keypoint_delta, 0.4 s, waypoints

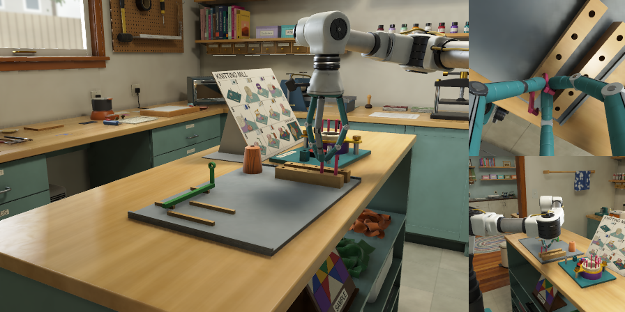R 209 235 995, 0 100 0, 45 0 89, 3, tips 0 -8 199, 7 4 199, -7 4 199. Camera 311, 0 23 97, 100 1 0

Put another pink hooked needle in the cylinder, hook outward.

R503441512500500505501500494t500505499i492496497m508495496
